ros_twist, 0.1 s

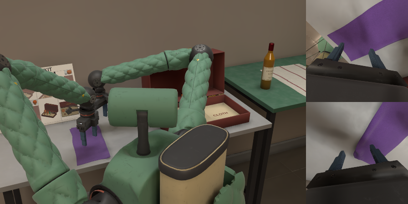R 649 -388 75, 0 0 -100, -13 99 0, 75. L 552 -224 75, 0 0 -100, 24 -97 0, 76. Base. Camera -517 701 956, 54 -71 -45, -79 -61 0

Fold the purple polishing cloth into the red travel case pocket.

right_twist: {linear: {x: -0.038, y: 0.013, z: 0.010}, angular: {x: 0.01, y: -0.02, z: 0.74}}
right_gripper: {position: 0.075}
left_twist: {linear: {x: 0.072, y: 0.018, z: 0.008}, angular: {x: 0.00, y: 0.00, z: 0.70}}
left_gripper: {position: 0.076}
cmd_vel: {linear: {x: 0.000, y: 0.000}, angular: {z: 0.00}}
